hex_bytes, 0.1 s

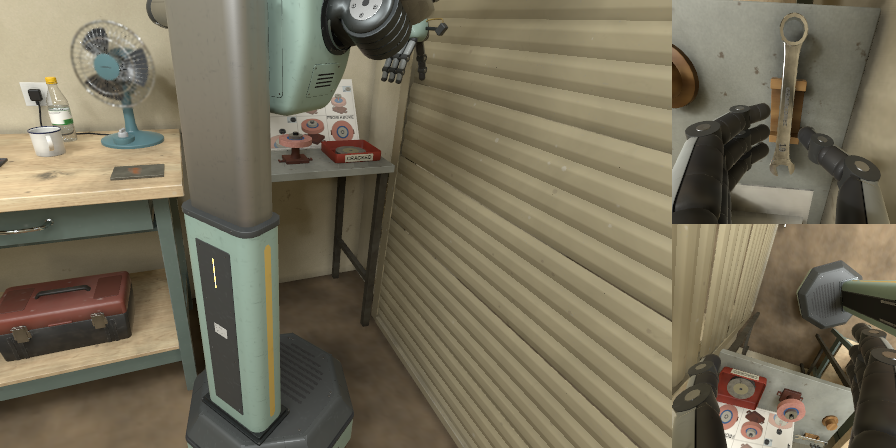R 202 110 1103, -1 100 -1, -69 -1 -73, 126, tips 0 -75 145, 23 74 147, 0 74 147, -23 74 147. L -453 406 1582, 0 100 -5, -34 5 94, 28, tips 0 24 145, 23 -22 146, 0 -22 146, -23 -22 146. Base. Camera 1326, 3 46 89, 100 -6 0

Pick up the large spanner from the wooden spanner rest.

8008008008008008000008008008008008008008008008008008008007F8800868800800800C73800800800800800800800800800800800800800800800
